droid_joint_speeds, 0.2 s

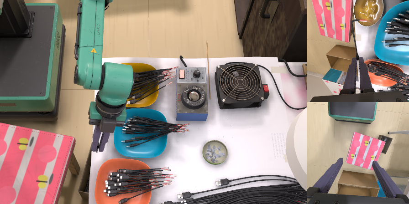R joints 115 6 -87 85 114 -97 82, 420 72 124, 0 0 -100, 0 100 0, 80. L joints -38 121 32 73 132 -68 2, 538 427 67, 33 -26 -91, -4 96 -29, 7. Torso joints 327. Camera 925 549 1100, -44 1 -90, 1 100 1

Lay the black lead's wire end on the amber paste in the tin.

[0.00, 0.01, 0.00, 0.01, 0.00, 0.00, 0.01, 0.00, -0.44, 0.09, 0.22, -0.34, 0.24, -0.17, -0.32, 0.91, 0.000]
